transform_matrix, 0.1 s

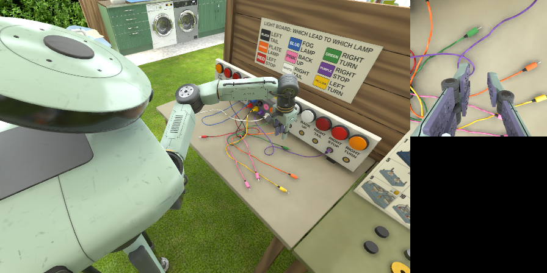R 785 -16 975, 21 -4 -98, -21 -98 -1, 24. Base. Camera 136 -345 1559, 43 60 -68, 81 -59 -1
matrix: 0.956 -0.207 0.210 0.785 -0.204 -0.978 -0.036 -0.016 0.213 -0.009 -0.977 0.975; gripper: 0.024
base: 0.000 0.000 0.000

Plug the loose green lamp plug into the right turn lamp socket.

matrix: 0.836 -0.514 0.193 0.809 -0.509 -0.857 -0.079 -0.013 0.206 -0.032 -0.978 0.955
